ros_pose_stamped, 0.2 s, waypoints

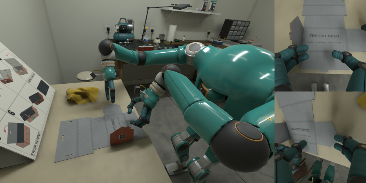R 588 -143 858, 0 45 -90, 0 -90 -45, 66, tips 0 -42 142, 12 41 143, -12 41 142. L 533 -1 854, 61 3 -79, -1 -100 -4, 52, tips 0 35 133, 12 -34 134, -12 -34 134. Base. Camera 672 379 1245, -32 -78 -54, -94 32 9
right_pose: {position: {x: 0.5882, y: -0.1426, z: 0.8584}, orientation: {x: -0.973, y: 0.002, z: 0.001, w: 0.229}}
right_gripper: {position: 0.0656}
right_thumb: {thumb_x: 0.0000, thumb_y: -0.0418, thumb_z: 0.1418}
right_index: {index_x: 0.0115, index_y: 0.0407, index_z: 0.1427}
right_middle: {middle_x: -0.0115, middle_y: 0.0410, middle_z: 0.1424}
left_pose: {position: {x: 0.5331, y: -0.0010, z: 0.8539}, orientation: {x: -0.947, y: 0.014, z: -0.320, w: 0.018}}
left_gripper: {position: 0.0524}
left_thumb: {thumb_x: 0.0000, thumb_y: 0.0354, thumb_z: 0.1325}
left_index: {index_x: 0.0115, index_y: -0.0341, index_z: 0.1337}
left_middle: {middle_x: -0.0115, middle_y: -0.0342, middle_z: 0.1337}
base: {forward: 0.0000, left: 0.0000, turn_left: 0.000}

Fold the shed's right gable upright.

right_gripper: {position: 0.0662}
right_thumb: {thumb_x: 0.0000, thumb_y: -0.0420, thumb_z: 0.1418}
right_index: {index_x: 0.0115, index_y: 0.0413, index_z: 0.1432}
right_middle: {middle_x: -0.0115, middle_y: 0.0411, middle_z: 0.1423}
left_pose: {position: {x: 0.5319, y: -0.0094, z: 0.8394}, orientation: {x: -0.935, y: 0.015, z: -0.351, w: 0.051}}
left_gripper: {position: 0.0529}
left_thumb: {thumb_x: 0.0000, thumb_y: 0.0355, thumb_z: 0.1323}
left_index: {index_x: 0.0115, index_y: -0.0348, index_z: 0.1337}
left_middle: {middle_x: -0.0115, middle_y: -0.0348, middle_z: 0.1338}
base: {forward: 0.0000, left: 0.0001, turn_left: 0.000}
